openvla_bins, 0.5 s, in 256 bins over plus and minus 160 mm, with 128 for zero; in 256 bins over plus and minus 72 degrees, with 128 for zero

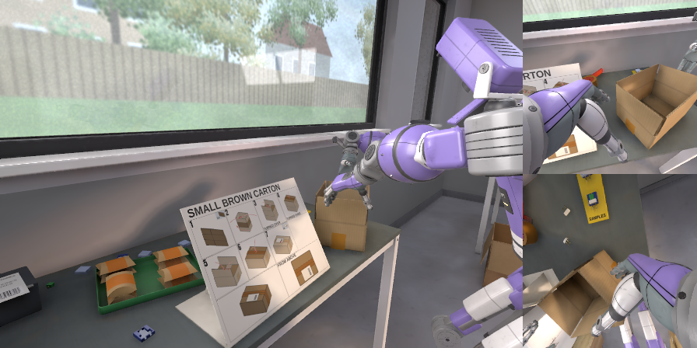R 363 13 1238, -16 43 -89, -14 88 45, 96, tips 15 -12 123, 21 106 124, 4 106 125, -12 107 122. L 268 86 880, 26 78 58, 80 16 -58, 96, tips 15 12 123, 21 -104 125, 4 -106 125, -13 -107 122. Base. Camera 477, 2 -98 -22

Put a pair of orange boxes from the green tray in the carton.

117 85 95 155 74 151 255 128 128 128 128 128 128 128 128 128 128 128 128 119 81 102 118 134 139 255 128 128 128 128 128 128 128 128 128 128 128 128 128 128 128
